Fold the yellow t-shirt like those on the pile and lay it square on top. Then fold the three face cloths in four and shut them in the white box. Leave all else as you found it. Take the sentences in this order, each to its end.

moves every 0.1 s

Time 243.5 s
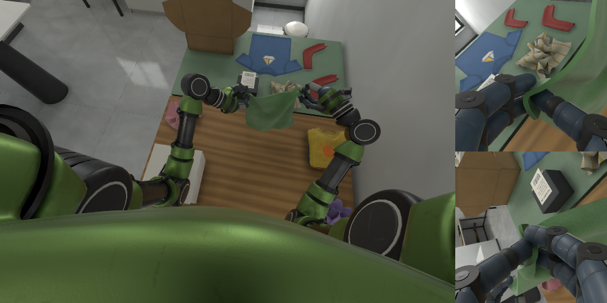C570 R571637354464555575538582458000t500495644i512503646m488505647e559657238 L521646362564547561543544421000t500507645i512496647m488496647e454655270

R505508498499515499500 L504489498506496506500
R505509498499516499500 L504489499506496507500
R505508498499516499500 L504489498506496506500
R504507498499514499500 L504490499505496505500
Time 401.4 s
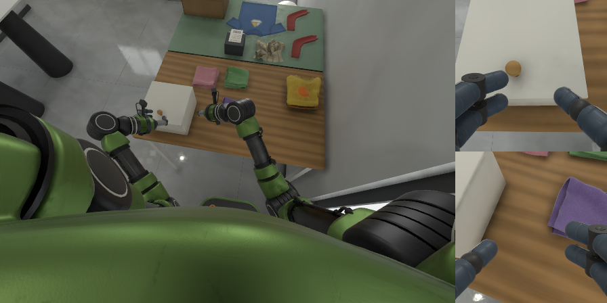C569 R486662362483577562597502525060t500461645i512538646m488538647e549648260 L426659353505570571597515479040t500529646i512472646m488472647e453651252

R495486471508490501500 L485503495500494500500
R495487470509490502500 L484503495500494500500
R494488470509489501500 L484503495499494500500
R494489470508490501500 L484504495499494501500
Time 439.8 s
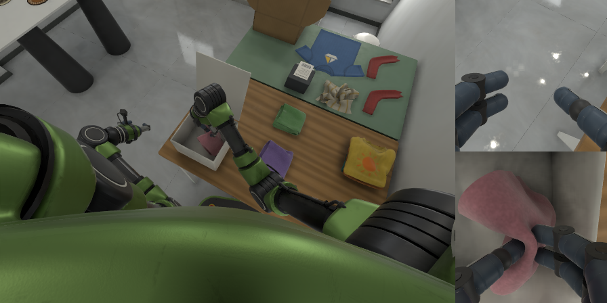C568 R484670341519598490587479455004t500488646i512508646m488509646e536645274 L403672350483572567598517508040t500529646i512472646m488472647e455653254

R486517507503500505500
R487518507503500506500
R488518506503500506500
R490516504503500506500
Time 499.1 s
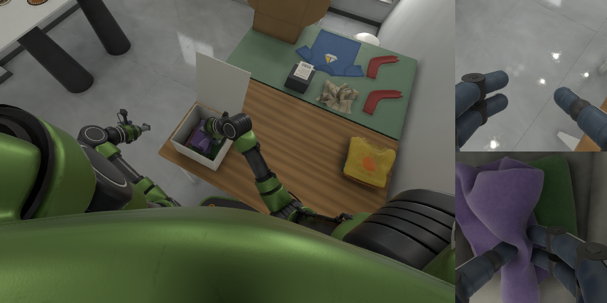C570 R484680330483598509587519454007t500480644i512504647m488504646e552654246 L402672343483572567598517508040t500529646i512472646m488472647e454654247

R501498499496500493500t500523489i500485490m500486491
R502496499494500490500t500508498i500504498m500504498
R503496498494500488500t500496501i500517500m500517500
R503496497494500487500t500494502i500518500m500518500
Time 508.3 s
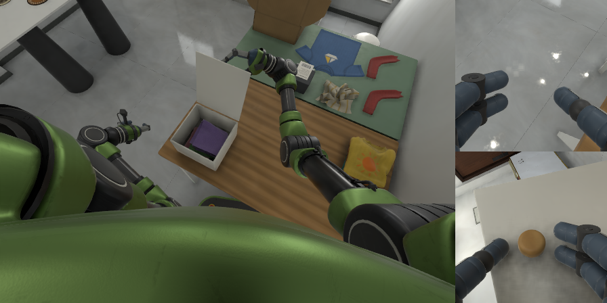C570 R500630377403514482519594472038t500472646i512527646m488527647e557633296 L402672342483572567598517508040t500529646i512472646m488472647e454654246

Rt500506500i500495500m500495500
Rt500506500i500495500m500495500
Rt500506500i500495500m500495500
Rt500506500i500495500m500495500
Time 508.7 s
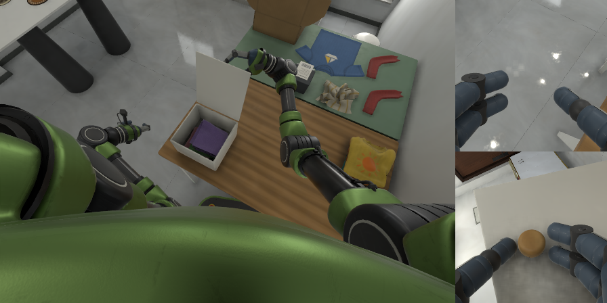C570 R500630377403514482519594472026t500479646i512522646m488522647e557633296 L402672342483572567598517508040t500529646i512472646m488472647e454654246

Rt500506500i500495500m500495500
Rt500506500i500495500m500495500
Rt500501499i500495500m500495500
Rt500500499i500495500m500495500
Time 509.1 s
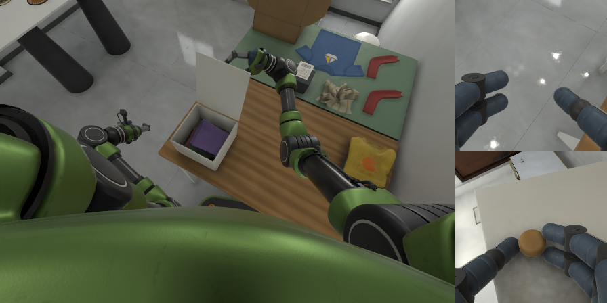C570 R500629377403514482519594472019t500481646i512518647m488517647e557632296 L402672342482572567598517508040t500529646i512472646m488472647e454654246

Ri500500499m500495500
Ri500501500m500494500
Rm500494500
Rm500494500
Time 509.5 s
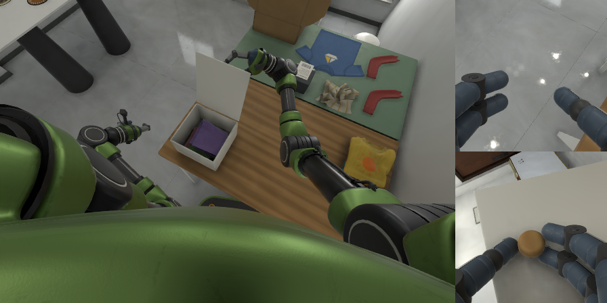C570 R500630377403514482519594472017t500481646i512518647m488512647e557633296 L402672342483572567598517508040t500529646i512472646m488472647e454654246

Rm500494500
Rt500504499i500497499m500497498
Rt500510497i500493498m500493497
Rt500513495i500491497m500491495
Rt500510496i500494498m500493497
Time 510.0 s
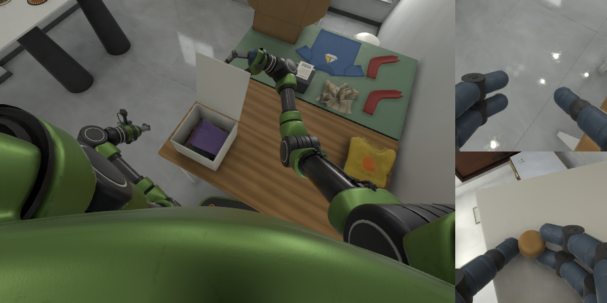C570 R500629377403514482519594472013t500482645i512516646m488509646e557632296 L402672342483572567598517508040t500529646i512472646m488472647e454654246

Rt500511496i500493498m500491497
hold
hold
Rm500492496
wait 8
R500499497501500499500
R499498495502500499500
R497496491504500498500
R495494487506500497500t500512495i500491497
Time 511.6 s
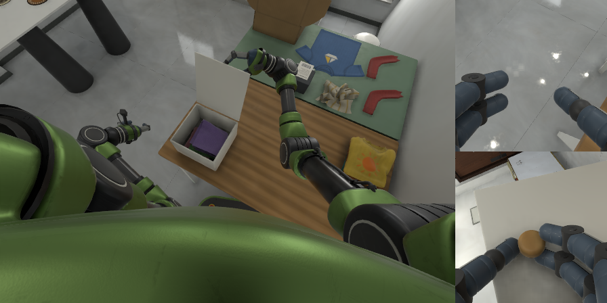C568 R500628383403517483521595475013t500482645i512516646m488509646e559633302 L403672349483572567598517508040t500529646i512472646m488472647e455653253

R493493483509500495500t500514494i500490496m500491496
R491492479511500494500t500515494i500489496m500490496
R490492477513500493500
R489493477513500493500
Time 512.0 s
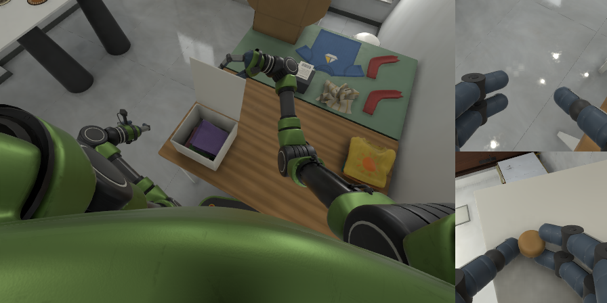C568 R497626376405526486528595488012t500483645i512515646m488509646e558637296 L403672349483572567598517508040t500529646i512472646m488472647e455653253

R489494477513500493500
R489495476513499494500
R489497476513499494500t500513495i500491496m500493497
R489498476513500493500t500510496i500493497m500494498
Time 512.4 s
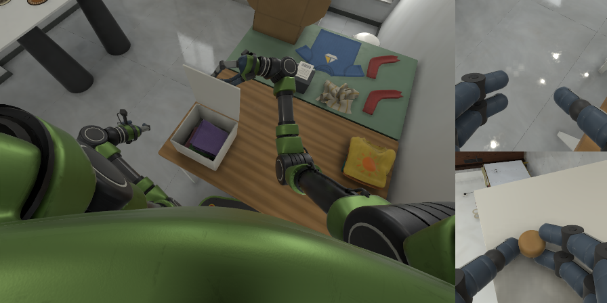C570 R491626361407536491536593503012t500483645i512515646m488509646e555641284 L402672342483572567598517508040t500529646i512472646m488472647e454654246

R489499476513500493500
R489500476513500493500t500511496i500492497
R489501476513499493500t500510496i500492497
R489502477513499493500t500512496i500491497
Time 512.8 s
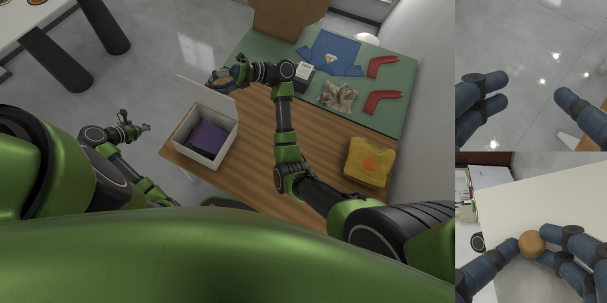C570 R487626353411546497544588518013t500483645i512516646m488509646e553644278 L402672342483572567598517508040t500529646i512472646m488472647e454654246

R489503476513500493500t500513495i500490496m500492497
R490504477513500494500t500512496i500491497m500493498
R490506477513500494500t500510496i500492497m500494498
R490507477513500494500t500511495i500491496m500493497
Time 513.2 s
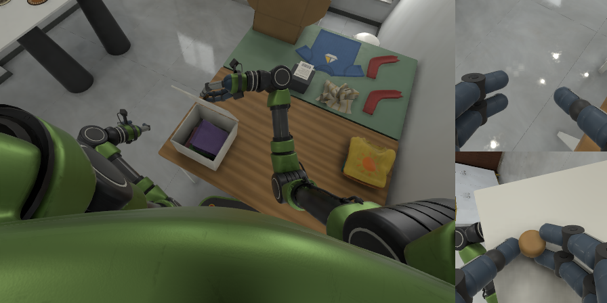C568 R484627353415553505551580531013t500483645i512516646m488509646e554646278 L403672350483572567598517508040t500529646i512472646m488472647e455653254

R490508478513500493500t500510496i500492497m500494498
R490509478513499493500
R491510479513499493500t500512496i500491497m500493498
R491511478513500493500t500510496i500492497m500495498
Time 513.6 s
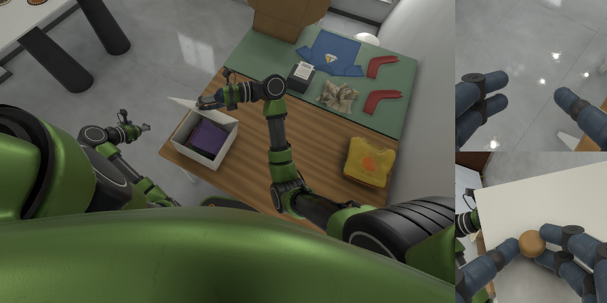C570 R479632339420558514558569544013t500483645i512516646m488509646e551650264 L402672342483572567598517508040t500529646i512472646m488472647e454654247

R491512479513500493500
R491513479513500493500t500512496i500491497m500493498
R491514480513500493500t500513495i500489496m500492497
R492515481513500493500t500515494i500488495m500491496
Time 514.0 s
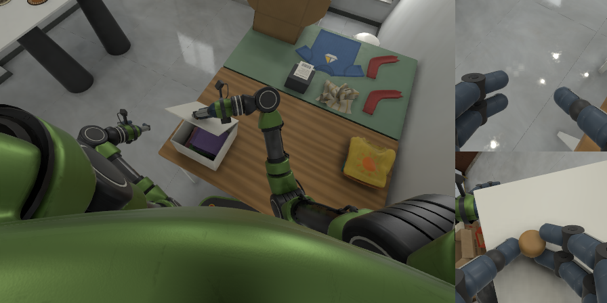C568 R477636339425562524564556553012t500483645i512516646m488509646e553651263 L403672350483572567598517508040t500529646i512472646m488472647e455653254

R492516482513500493500t500513495i500489496m500492496
R493516483513499494500t500511496i500491496m500493497
R493517483513500494500t500513495i500489496m500492497
R493518484513500493500t500514494i500488495m500491496
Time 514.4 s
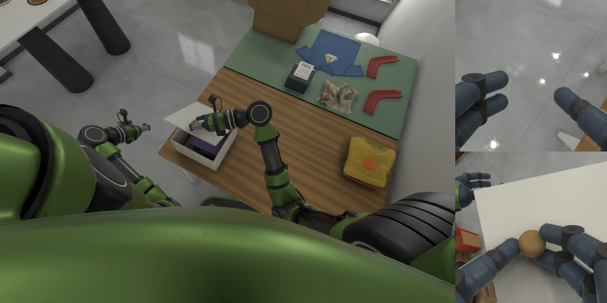C570 R473643327431564534567541561012t500483645i512516646m488509646e553653248 L402672343483572567598517508040t500529646i512472646m488472647e454654247

R494519484513500493500
R494519486513500493500
R495520486513500493500
R495521487513500493500
